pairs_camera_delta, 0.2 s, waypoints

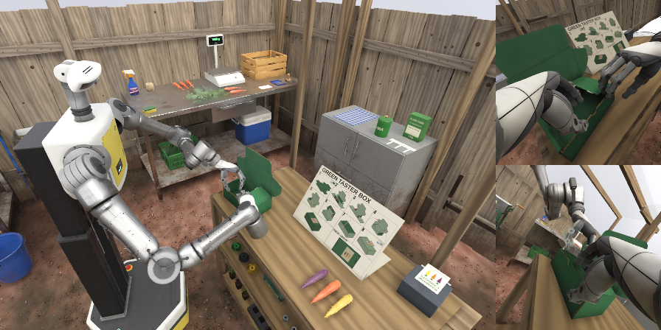R -28 190 1249, -13 30 94, -16 -95 28, 57, tips 13 14 134, 25 87 135, 6 88 135, -9 83 132. L -66 108 1319, 17 95 28, -98 19 -5, 40, tips 14 -23 135, 25 -79 136, 6 -79 135, -11 -80 132. Base. Camera 1822, 0 -82 -57

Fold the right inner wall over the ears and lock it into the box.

R: position x=+0 y=+0 z=+1 thumb thumb_x=+0 thumb_y=+0 thumb_z=+0 middle middle_x=+0 middle_y=+0 middle_z=+0 ring ring_x=-1 ring_y=+3 ring_z=-1 | L: position x=-2 y=+1 z=-4 rotation rx=-3.6 ry=-7.0 rz=-4.0 grip=+1 thumb thumb_x=+0 thumb_y=+1 thumb_z=+0 index index_x=+0 index_y=+1 index_z=+0 middle middle_x=+0 middle_y=+1 middle_z=+0 ring ring_x=+0 ring_y=+0 ring_z=+0 | base forward=+0 left=+0 turn_left=+0.0
